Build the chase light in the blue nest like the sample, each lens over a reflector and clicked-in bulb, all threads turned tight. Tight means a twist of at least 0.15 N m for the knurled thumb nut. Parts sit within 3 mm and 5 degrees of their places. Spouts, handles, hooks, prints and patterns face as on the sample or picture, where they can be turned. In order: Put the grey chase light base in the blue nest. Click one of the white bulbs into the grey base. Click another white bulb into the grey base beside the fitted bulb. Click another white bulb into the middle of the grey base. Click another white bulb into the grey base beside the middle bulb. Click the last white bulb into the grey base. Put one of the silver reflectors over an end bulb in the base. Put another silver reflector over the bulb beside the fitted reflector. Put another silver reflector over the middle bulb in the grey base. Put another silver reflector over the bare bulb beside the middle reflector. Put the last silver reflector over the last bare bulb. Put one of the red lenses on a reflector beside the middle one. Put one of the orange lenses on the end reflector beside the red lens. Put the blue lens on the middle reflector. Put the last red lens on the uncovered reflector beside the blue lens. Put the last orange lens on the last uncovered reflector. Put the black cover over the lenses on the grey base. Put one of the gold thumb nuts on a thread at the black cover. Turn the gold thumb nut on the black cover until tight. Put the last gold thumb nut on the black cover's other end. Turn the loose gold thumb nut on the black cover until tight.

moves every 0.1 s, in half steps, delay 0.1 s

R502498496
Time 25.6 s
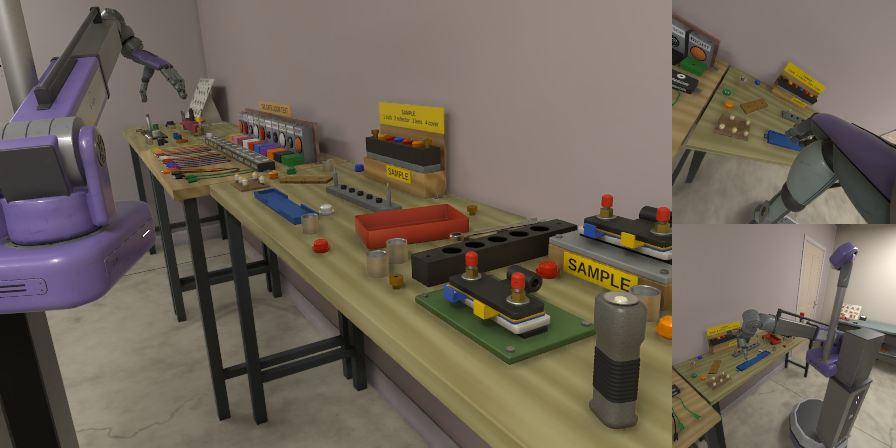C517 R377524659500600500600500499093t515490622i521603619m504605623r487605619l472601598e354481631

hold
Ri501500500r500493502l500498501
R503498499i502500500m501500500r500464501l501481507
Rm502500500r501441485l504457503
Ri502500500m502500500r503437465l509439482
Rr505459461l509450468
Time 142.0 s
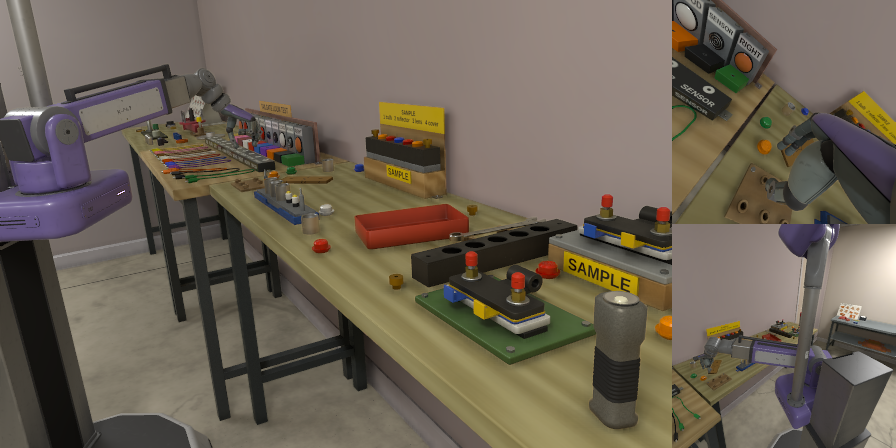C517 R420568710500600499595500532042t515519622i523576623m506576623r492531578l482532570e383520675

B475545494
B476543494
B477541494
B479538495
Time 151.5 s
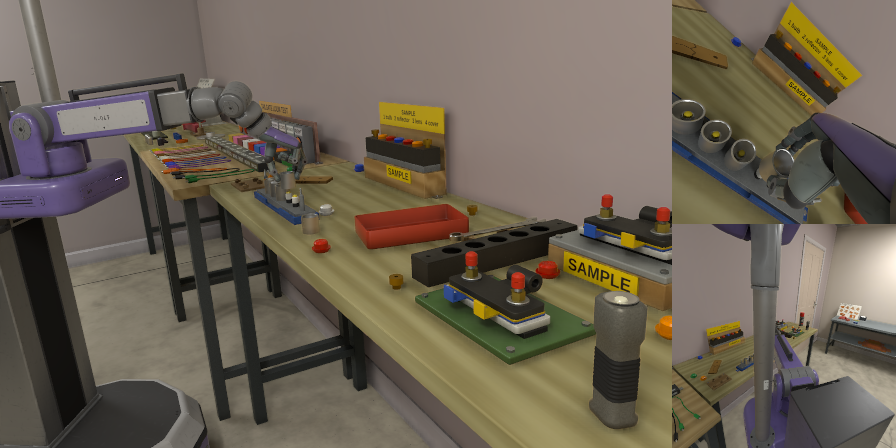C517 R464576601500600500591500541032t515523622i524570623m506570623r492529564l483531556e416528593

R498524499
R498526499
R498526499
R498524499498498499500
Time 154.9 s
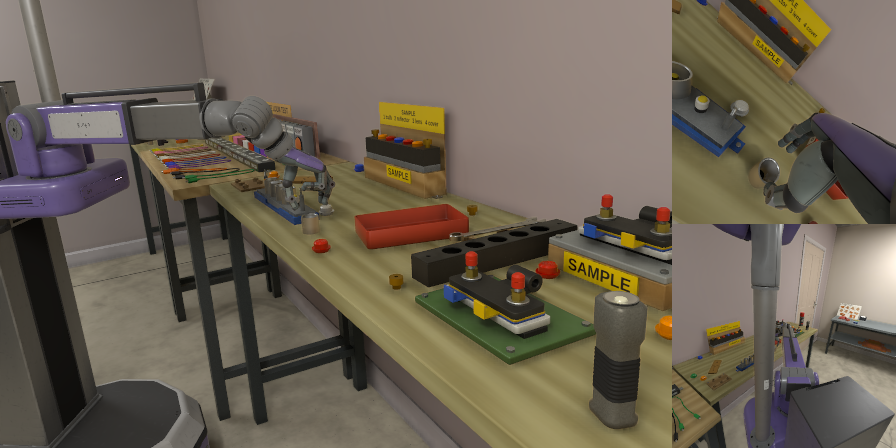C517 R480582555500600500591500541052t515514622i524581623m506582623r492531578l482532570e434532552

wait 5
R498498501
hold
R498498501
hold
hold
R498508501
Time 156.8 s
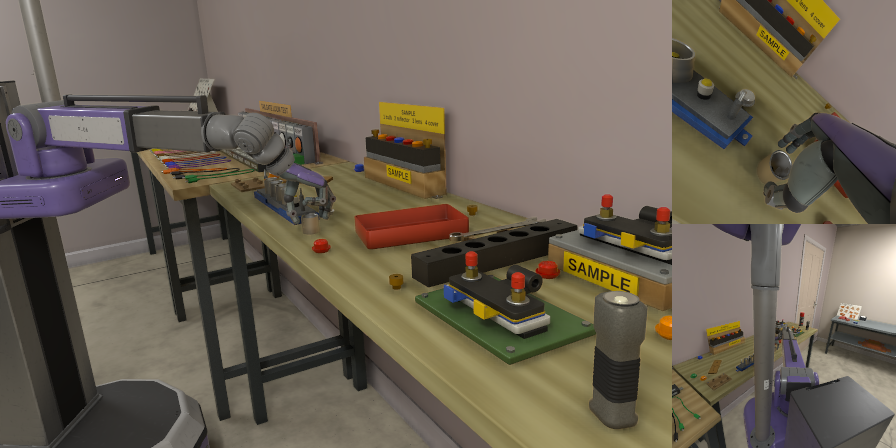C517 R479591556500600500591500541047t515516622i524577623m506579623r492531578l482532570e434540553

R498500499i500495500m500495500
Ri500496500m500495500
Rt500497499m500498499
Rt501506497i499492499m500493498r500499497l501500498
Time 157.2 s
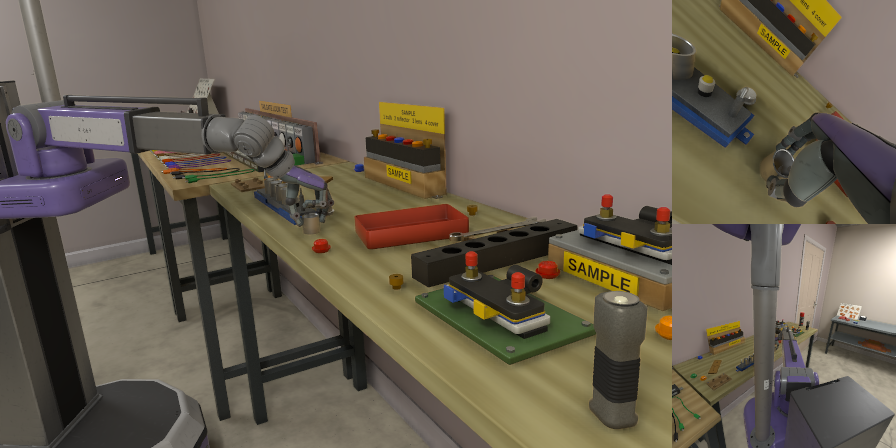C517 R479592556500600500591500541034t515522623i524571623m506572623r492531578l482532570e434540553

Rt502517494i498488497m500490496r500499496l502499496
R498494499t502522494m500490497r500499496
R498474499t502524493i498487497m500488497r500499496l502499496
R497450503r500499496l501499496
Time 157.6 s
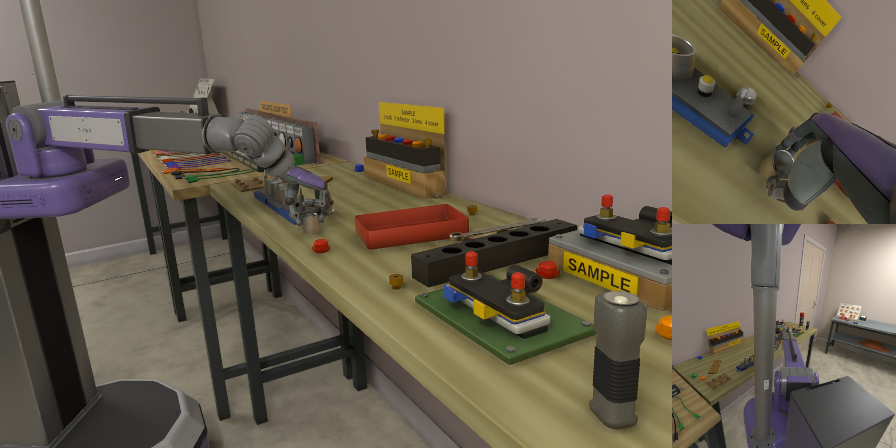C517 R479591555500600500591500541032t515522621i524568622m506569622r492530575l483531566e433539553

R494426515r500499496l501499496
R489412530r500499496l501499496
R481420561r500499496l501500496
R473438588r500499496
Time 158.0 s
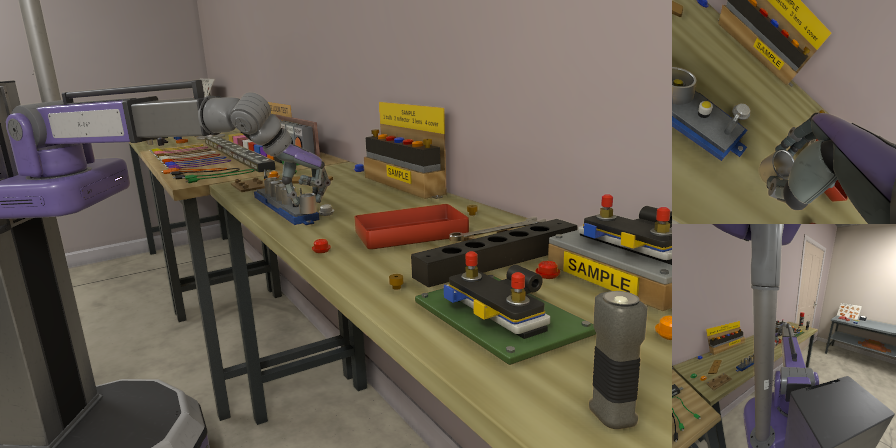C517 R478576560500600500591500541032t515522621i524568623m506569623r492529571l484530561e431525559

R467456603r500499496
R468470607r500499496l500501498
R470498600
R474522586
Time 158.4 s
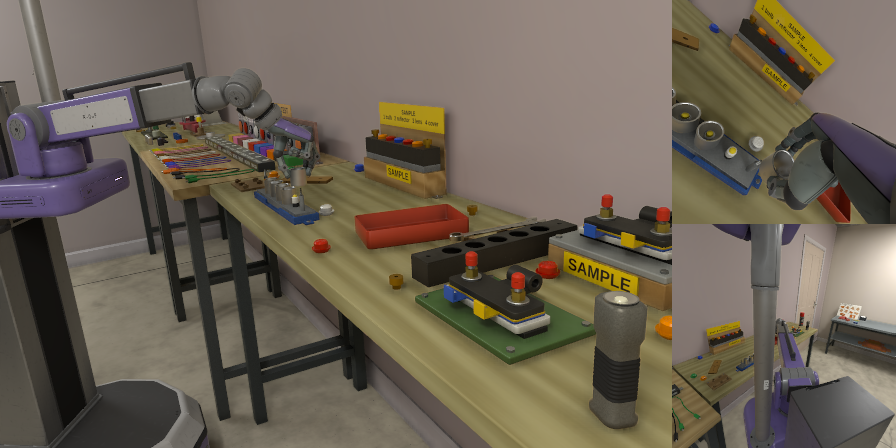C517 R472568581500600499591500541032t515522621i524568623m506569623r492528567l484531558e424521578

R484536551
R492538523r500501498
R497524503
hold
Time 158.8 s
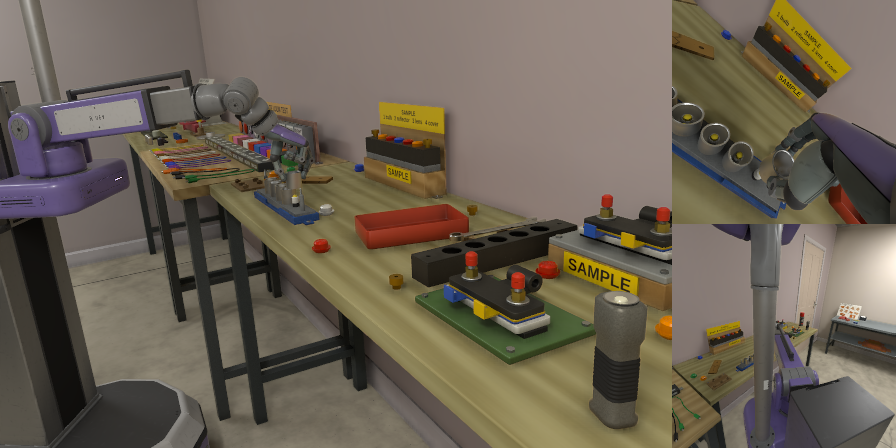C517 R469575591500600500591500541032t515522621i524568623m506569623r492528565l484531557e422527584

hold
Rr499501498
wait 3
R498502501
R498510501
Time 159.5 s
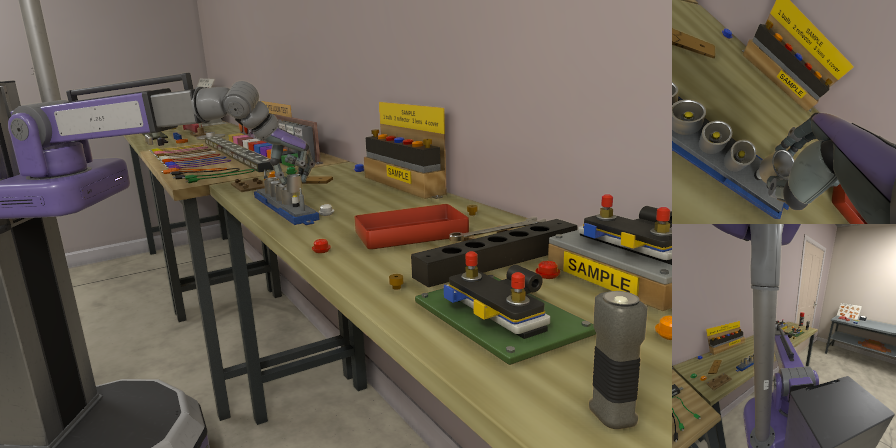C517 R469576591500600500591500541032t515522621i524568623m506569623r492529565l483531557e421527584

R498518501
R498524499
R498526499
R498526499
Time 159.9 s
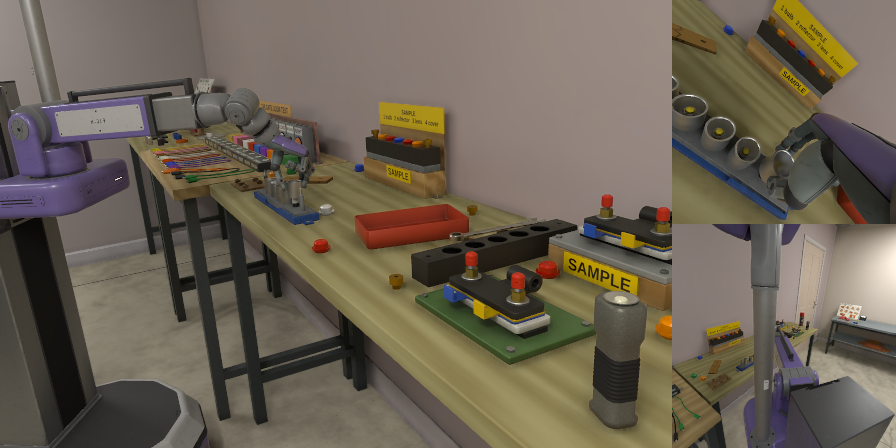C517 R469581591500600500591500541032t515522621i524568623m506569623r492529565l483531557e421531584

R498522499
R498520499
R498514499
R498510499
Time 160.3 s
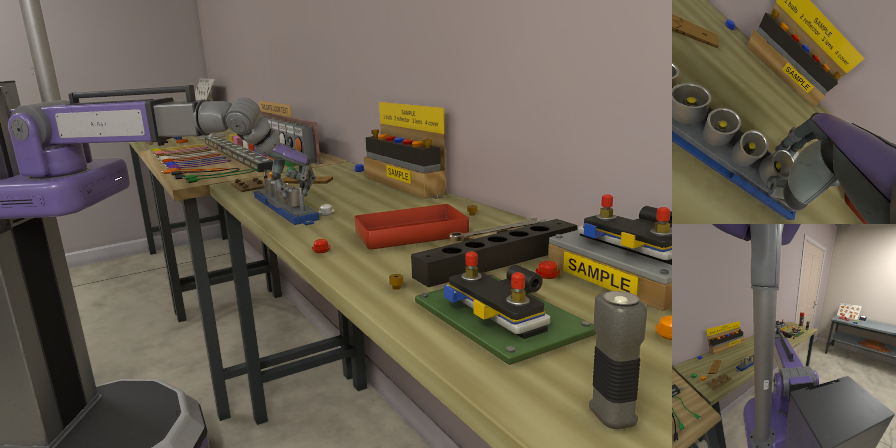C517 R469585591500600500591500541032t515522621i524568623m506569623r492529565l483531557e421535584

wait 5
Rt501512497i499494499m500494498r500500499
R500498500t500500499i500499500m500499500r500500501l501500500
Rt500499500i500501500m500501500r499500500l499500500
R498498499m500501500r500500499l499500500
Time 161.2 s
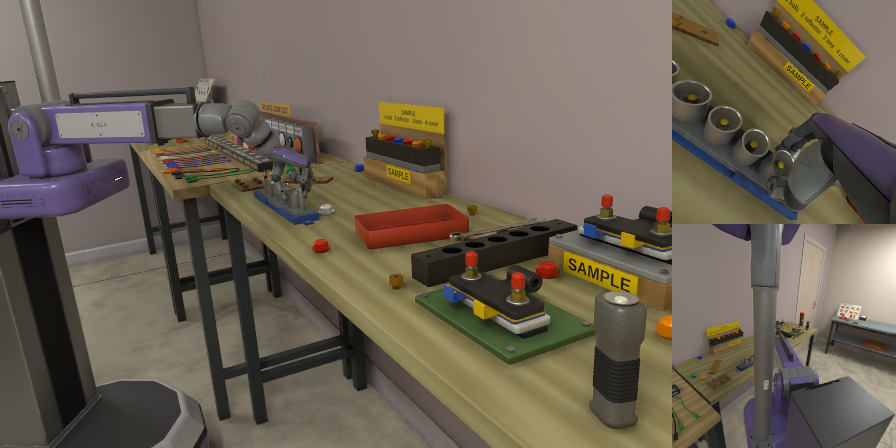C517 R469586591500600500591500541034t515520621i524568623m506569623r492529565l483531557e421535584

Rt500500501i500501500m500501500r500500499l500500501
Rt501500500i500501500m500502500l501500500
Rt500496500i500505500m500505500
Rt500500499i500502500m500502500
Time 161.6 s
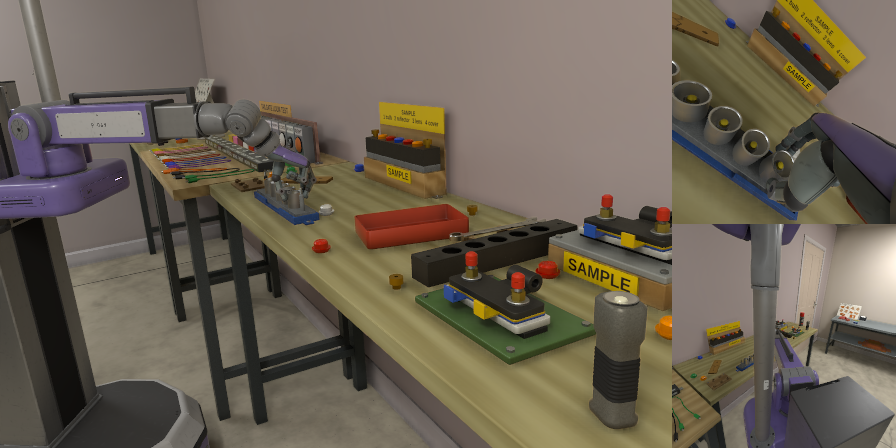C517 R469586591500600500591500541037t515519622i524570623m506571623r492529565l483531556e421535584

R498484499t500498500i500505500m500504500r500500502l500500502
R498460499i500504500m500503500r500500503l500499505
R504446478t500500501r499502509l500500509
R511442447t500501500l500500506
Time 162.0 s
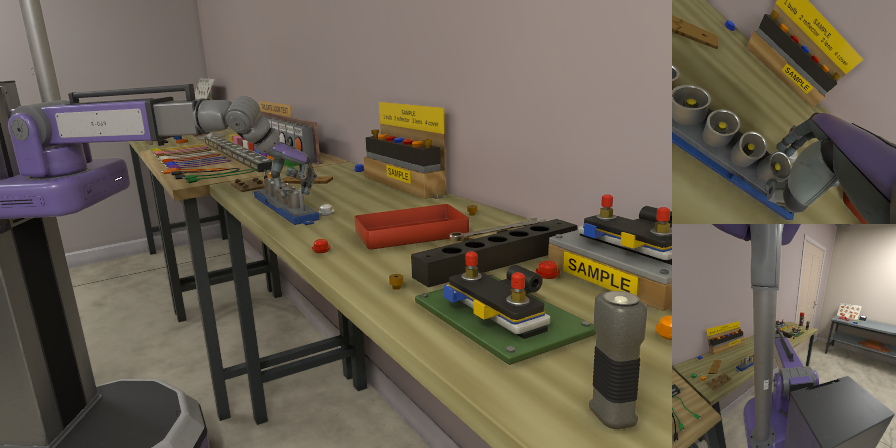C517 R469581591500600500591500541044t515517622i524575623m506576623r492529568l483531559e422530583

R519460418r500501506l500502508
R524486399t500501500r500501503
R527510389r500501503l500501506
R526518385r500501503
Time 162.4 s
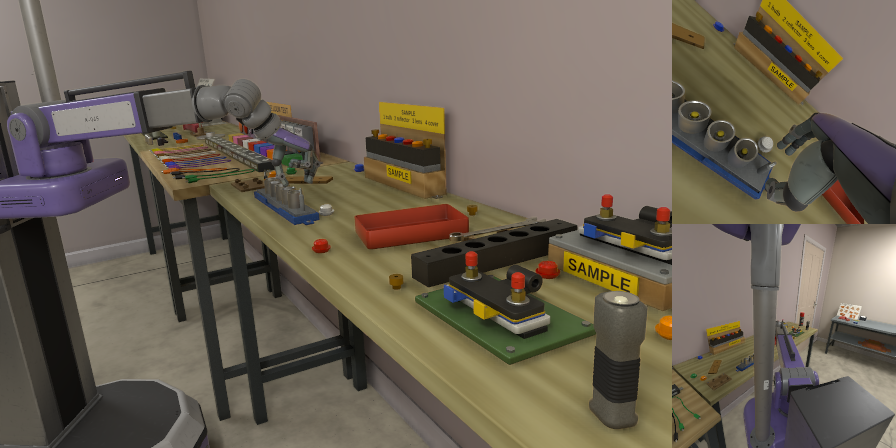C517 R473575573500600500591500541043t515518622i524576623m506577623r492531576l482532567e428526565

R525518389
R525516389
R525516389l500501501
R525518389
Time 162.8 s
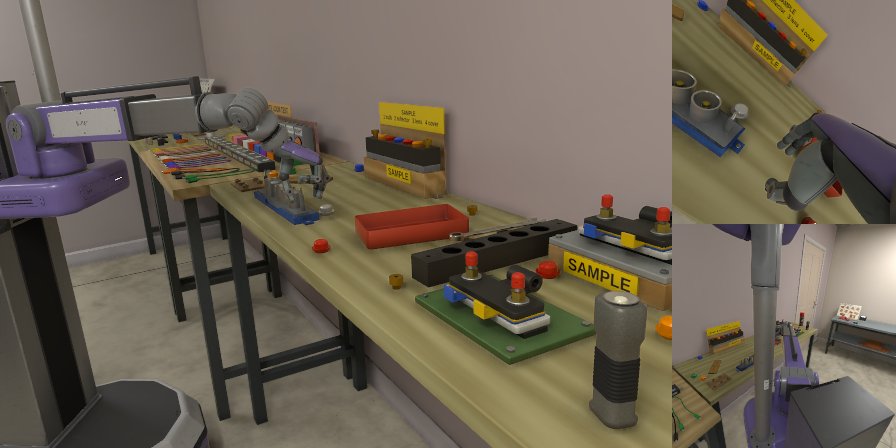C517 R479579549500600500591500541043t515519622i524576623m506577623r492531579l482532570e435530544

R524518391
R525518397
R519518416
R512518443
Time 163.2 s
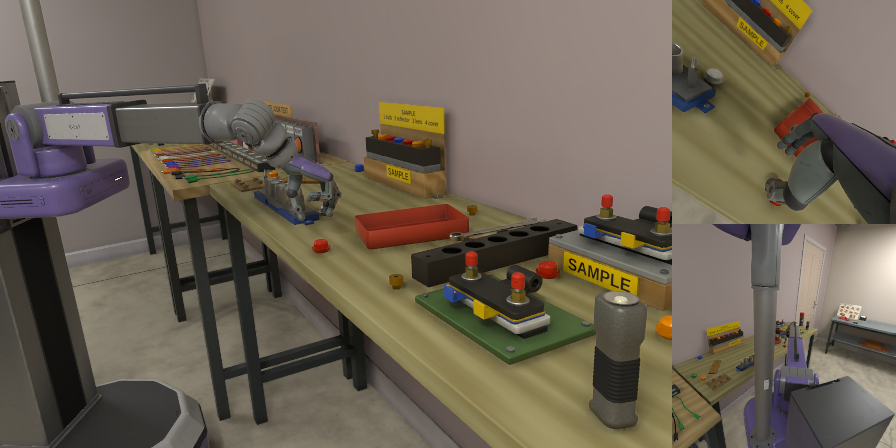C517 R485583527500600500591500541043t515519622i524576623m506577623r492531579l482532570e441533525

R504512472
R501504490
hold
R498498501
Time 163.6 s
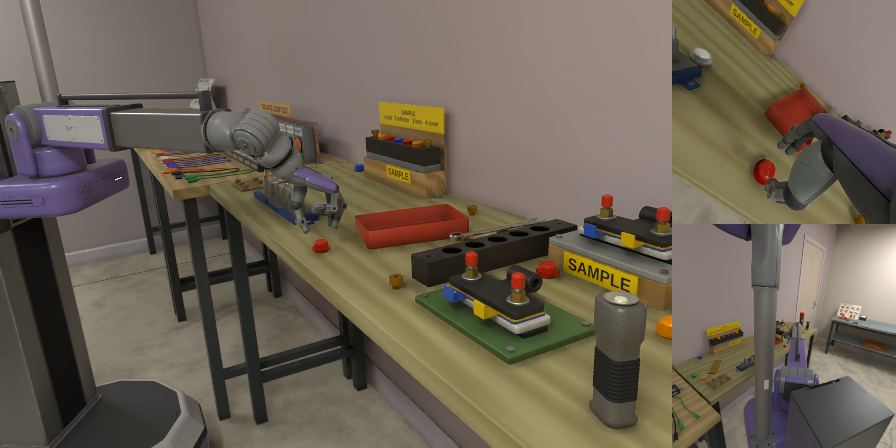C517 R486586521500600500591500541043t515519622i524576623m506577623r492531579l482532570e442535521

hold
hold
hold
R498506501
R497518503
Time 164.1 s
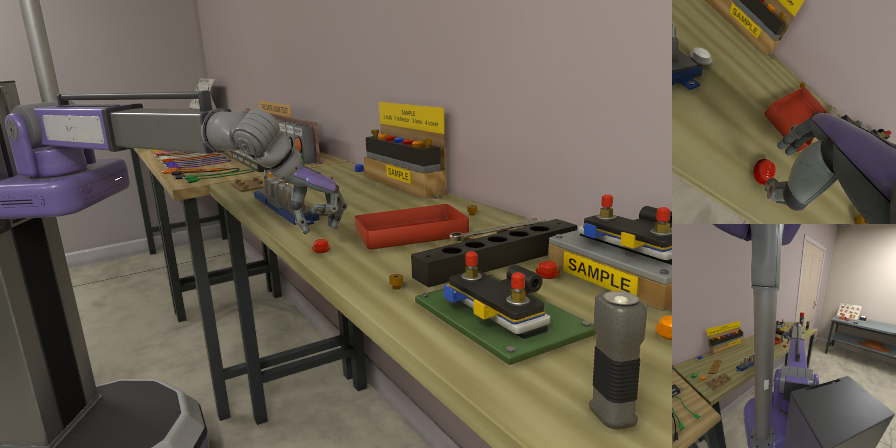C517 R486586521500600500591500541043t515519622i524576623m506577623r492531579l482532570e442536522

R497532503
R498538501t500502500i500498500m500498500
R498532499t500505500i500495500m500494500
R498518499t500508500i500491500m500491500
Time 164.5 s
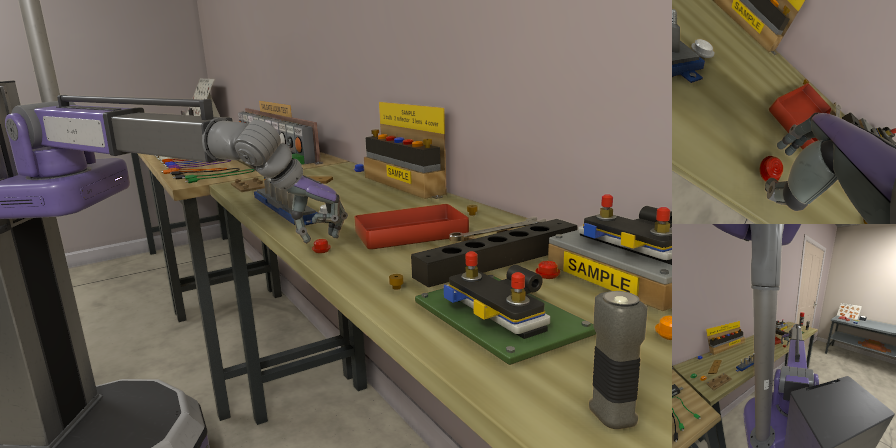C517 R486593522500600500591500541042t515519622i524576623m506576623r492531579l482532570e442542522

Rt500511500i500489500m500489500
R498500501t500501500i500496500m500499500
Rt501509497i499495499m500495498r500499497l500500499
Rt502516494i498493498m499492496r500499496l501499496
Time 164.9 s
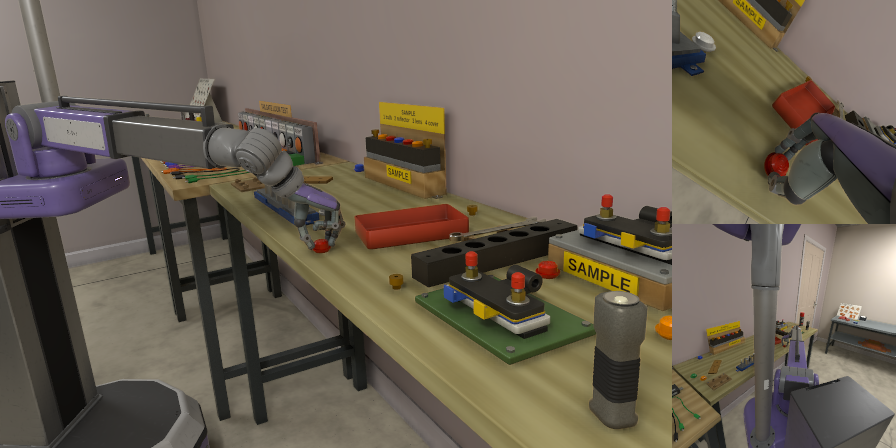C517 R486595522500600500591500541027t515526622i524567623m506568623r492531579l482532570e442543522

Rt502522492i498489497m499488496
Rr500499496l502499496
R498494499i499489497r500499496l502500496
R498476499m500489496r500499496l501500496
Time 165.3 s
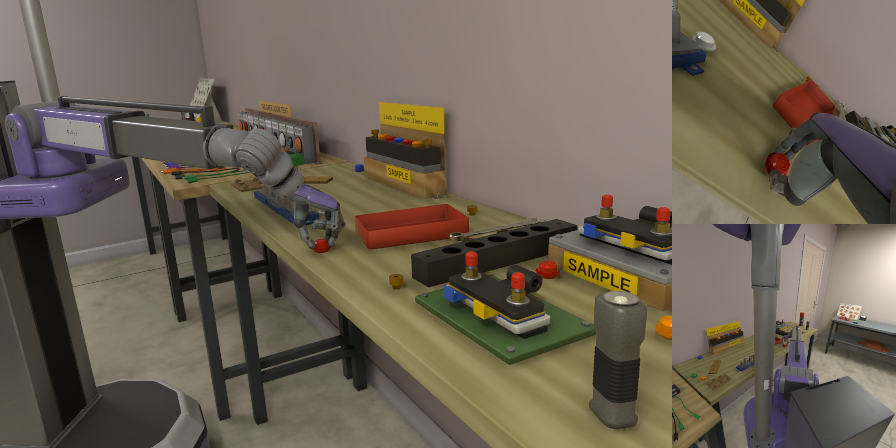C517 R486595522500600500591500541023t515529621i523566623m506567623r492530574l483531566e442543522

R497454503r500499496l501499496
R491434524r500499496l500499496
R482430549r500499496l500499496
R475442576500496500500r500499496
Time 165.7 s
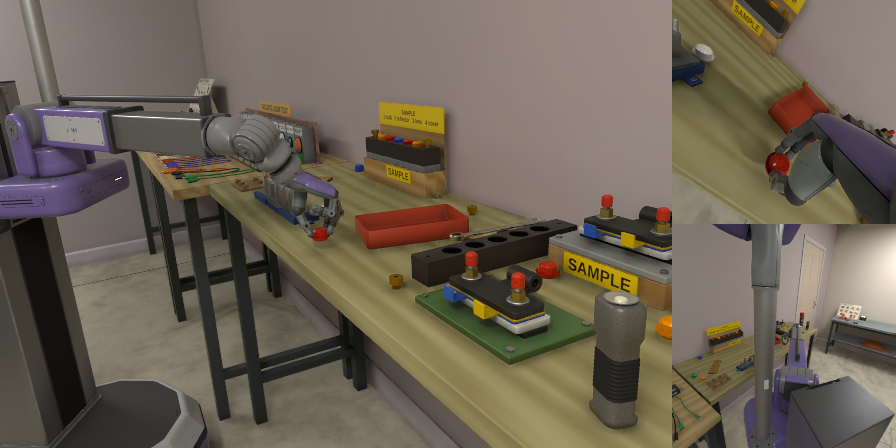C517 R485585525500600500591500541023t515529621i524566622m506567623r492529570l483530560e440532527

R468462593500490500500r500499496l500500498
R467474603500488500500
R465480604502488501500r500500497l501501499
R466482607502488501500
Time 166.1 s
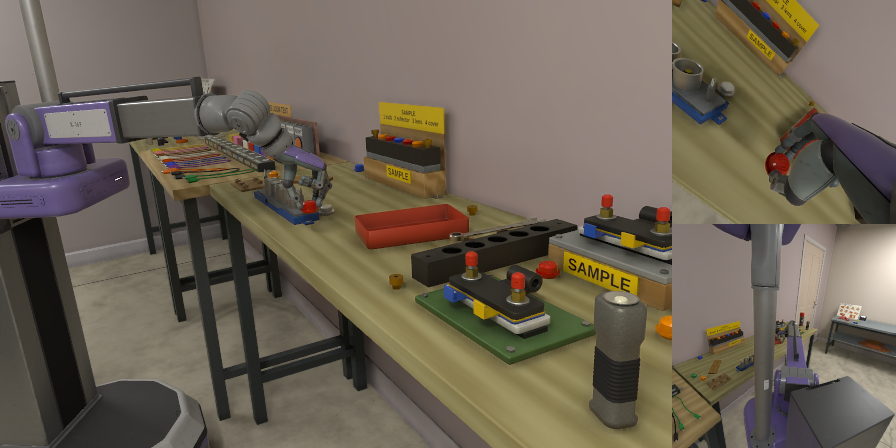C517 R479577544500600499588500547022t515529621i524564622m506567623r492528566l483530558e434527544

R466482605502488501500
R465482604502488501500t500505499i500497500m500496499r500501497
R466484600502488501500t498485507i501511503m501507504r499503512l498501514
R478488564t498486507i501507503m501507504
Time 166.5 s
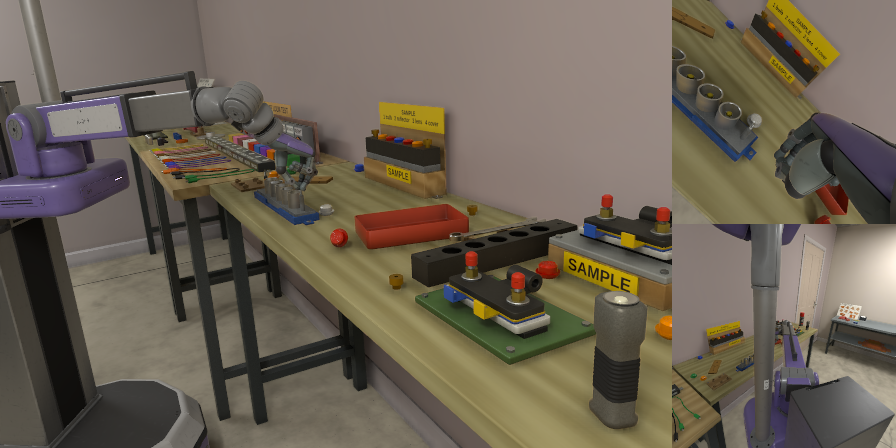C517 R472574566500600500584500554000t517546615i523557621m506555619r492529565l484531557e427525562

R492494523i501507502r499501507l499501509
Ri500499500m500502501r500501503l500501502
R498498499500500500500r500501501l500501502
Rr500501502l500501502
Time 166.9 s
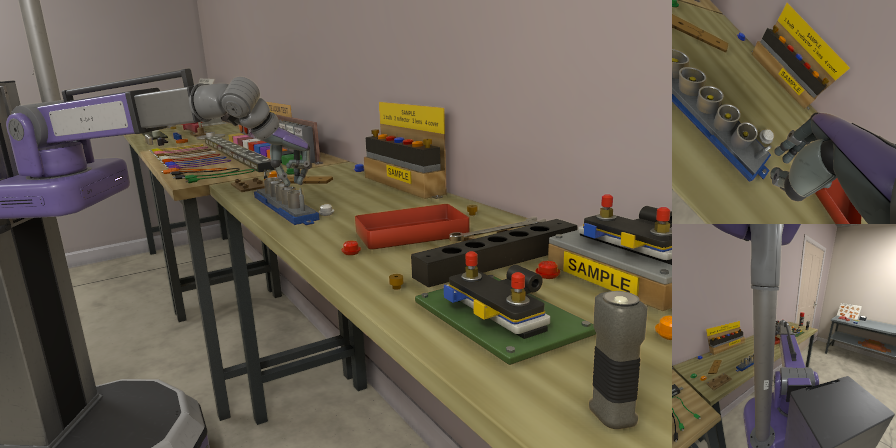C517 R470573572500600500583500556015t515533622i524564623m507562623r492531576l482532568e426524564

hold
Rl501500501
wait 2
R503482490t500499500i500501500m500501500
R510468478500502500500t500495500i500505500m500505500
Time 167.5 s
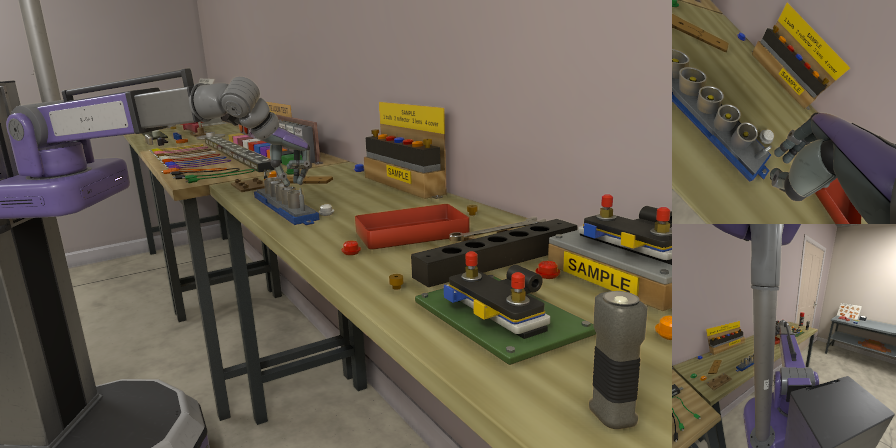C517 R470573572500600500583500556015t515532622i523562623m506562623r491532578l482532570e427523564

R527476449500510500500t500492500i500508500m500508500
R541496422500518500500t500489500i500511500m500511500
R550512404500526500500t500490500i500510500m500510500
R553520399500530500500
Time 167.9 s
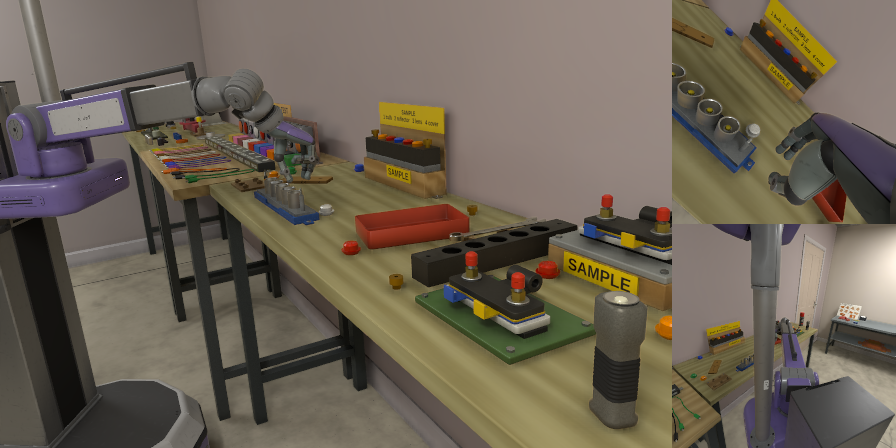C517 R476569560499600500588500548033t515524622i523572623m506572623r491532578l482532570e433522553

R553522401501532498500
R553520399499534498500
R551520400498534499500
R551520400498534499500
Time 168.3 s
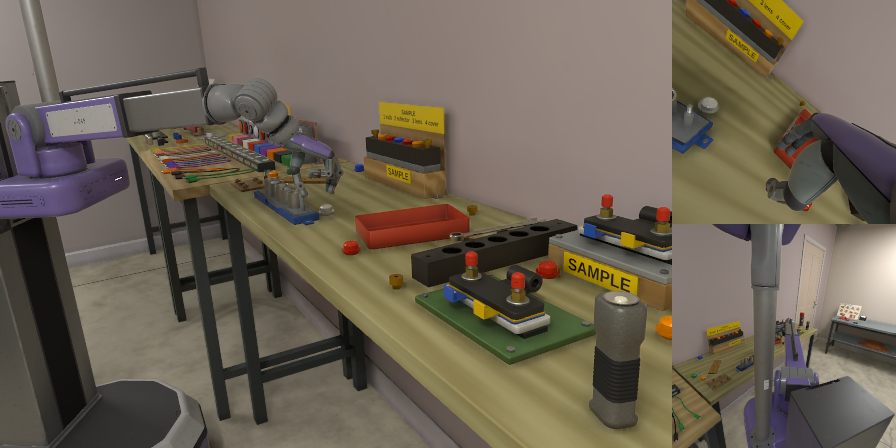C517 R488574539500600501596500527043t514519622i523576623m506577623r491532578l482532570e442525539

R550522404498530499500
R547522413499524498500
R535522435499514498500
R520518460
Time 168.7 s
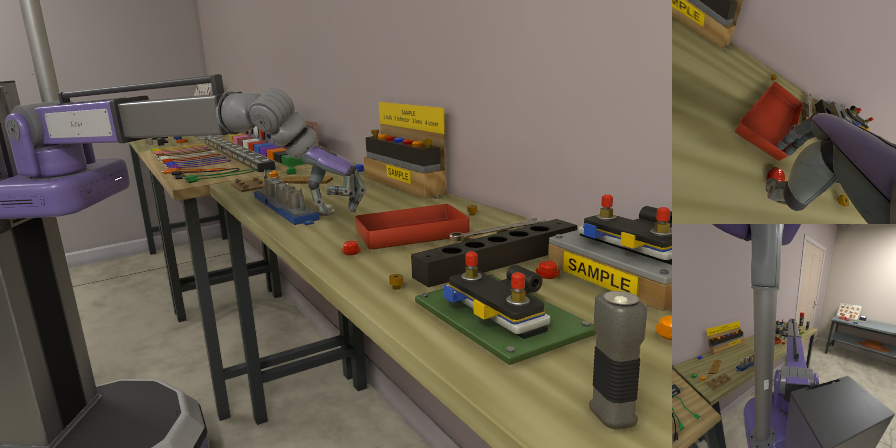C517 R498579520500600501600500508043t514519622i523576623m506577623r491532578l482532570e451530526

R507510483
R501502496498500499500
hold
hold
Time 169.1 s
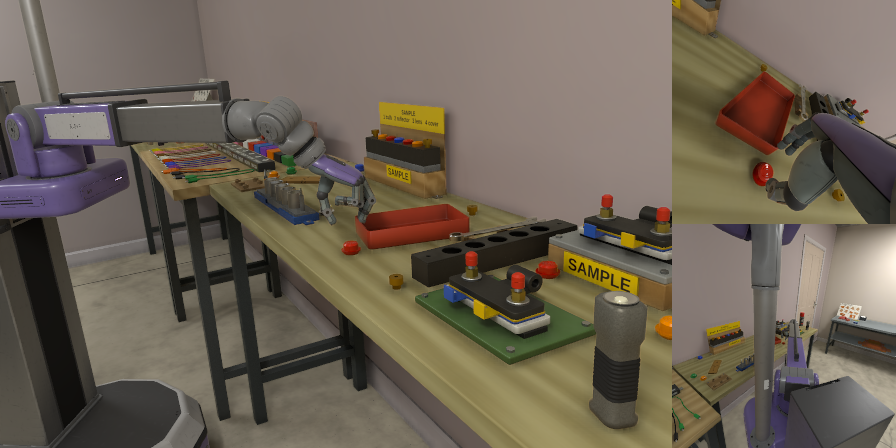C517 R500581516500600500600500507043t515519622i523576623m506577623r491532578l482532570e452531524

hold
R498480499500502500500
R498468499500506500500
R498478499500518500500
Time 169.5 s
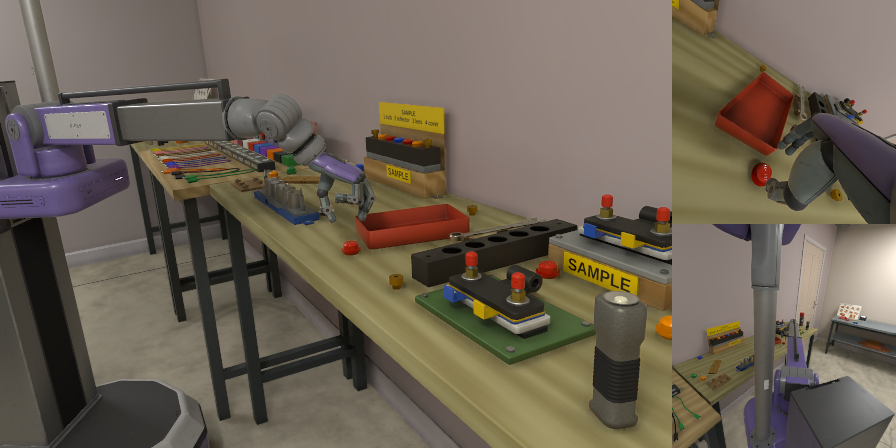C517 R500578516500600500600500505043t515519622i523576623m506577623r491532578l482532570e452528525

R501498498498528499500
R500506500498536499500
R500508500500538500500
R498508499500538500500
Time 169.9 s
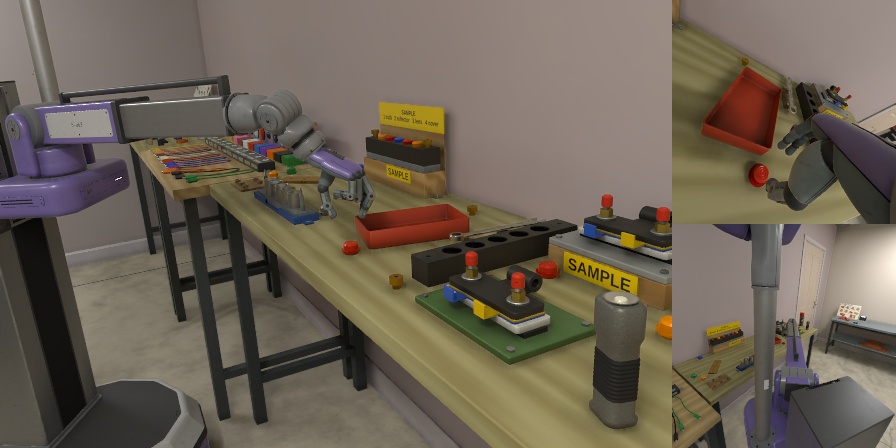C517 R501579516500600500598500482043t515519622i523576623m506577623r491532578l482532570e451529531

R499508498500538500500
R498508499498538499500
R500508500498538499500
R498508499498536499500
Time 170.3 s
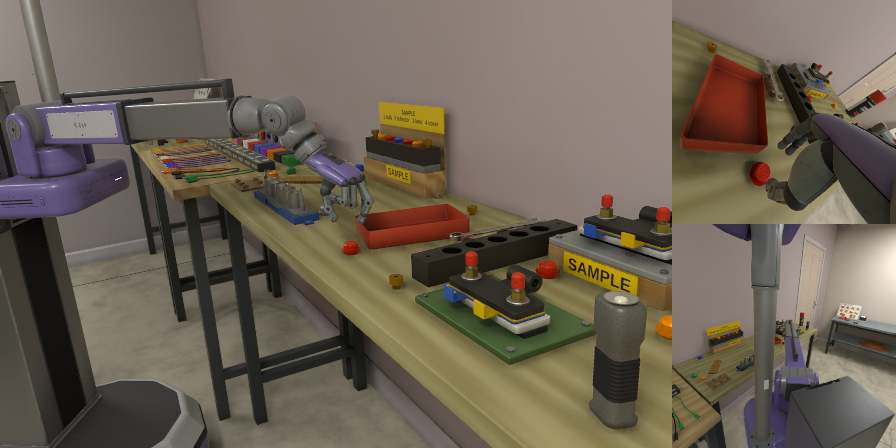C517 R501581515500600500590500456043t515519622i523576623m506577623r491532578l482532570e452531537

R498508499500532500500
R500516500500522500500
R501522498500510500500
R498516499
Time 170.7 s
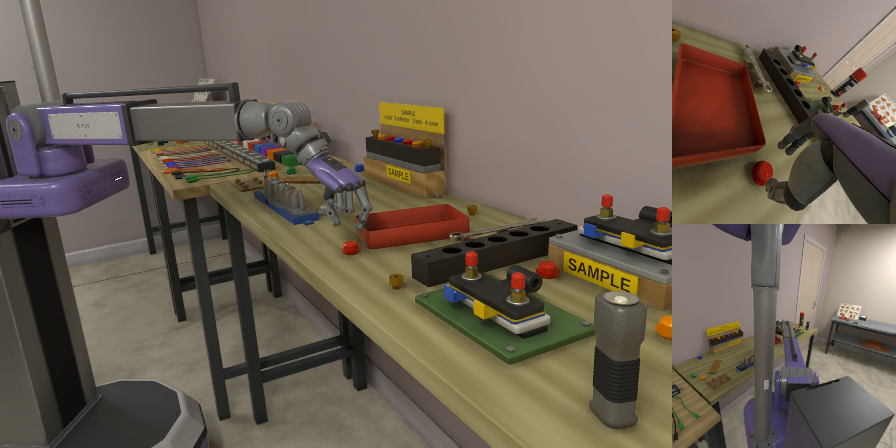C517 R501585515500600500581500442043t515519622i523576623m506577623r491532578l482532570e454534540

hold
hold
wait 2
R498508499
R498518499
